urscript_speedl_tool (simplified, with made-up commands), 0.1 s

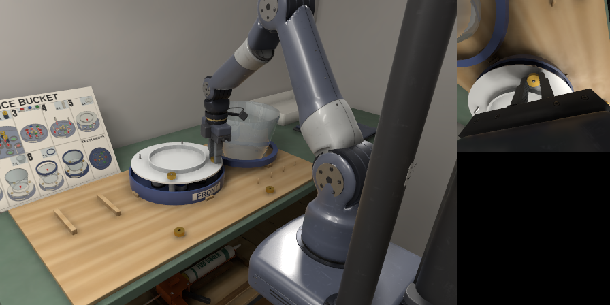R -21 486 1000, 0 100 0, 50 0 -87, 24. Base. Camera 583, 2 42 91, 100 -4 0

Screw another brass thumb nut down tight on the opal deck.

speedl(in_tool([0.000, 0.000, 0.000, 0.00, 0.00, 0.00]), a=5)
rq_move(165)
set_base([0.000, 0.000, 0.00])
